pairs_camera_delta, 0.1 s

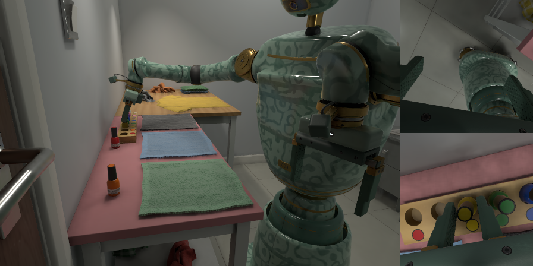R -307 -62 997, -34 91 22, -22 -31 93, 28. L 217 97 425, -1 95 32, -53 -28 80, 110. Base. Camera 1132, 2 -95 -32

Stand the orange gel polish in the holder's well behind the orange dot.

R: position x=+0 y=-11 z=-4 rotation rx=+0.0 ry=+0.0 rz=+0.0 | base forward=+0 left=+0 turn_left=+0.0
